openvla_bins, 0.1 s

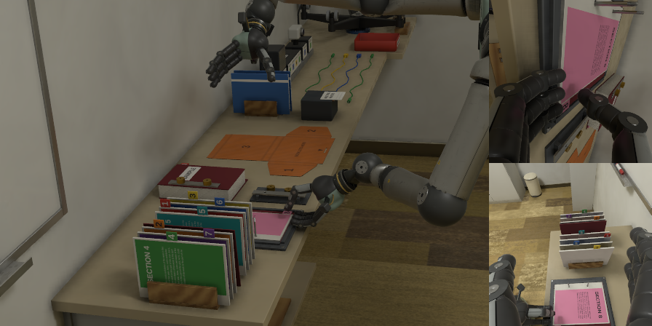R -7 -210 1966, -20 77 -60, -96 -4 27, 126, tips 0 -75 145, 23 74 147, 0 74 147, -23 74 147. L 128 126 2098, -75 49 46, -61 -78 -16, 14, tips 0 18 144, 23 -14 146, 0 -14 146, -23 -15 146. Base. Camera 956, -6 -92 -38

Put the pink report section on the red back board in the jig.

128 128 128 128 128 128 255 128 128 128 128 128 128 128 128 128 128 128 128 132 126 118 139 124 125 30 128 128 128 128 128 128 128 128 128 128 129 129 128 128 128
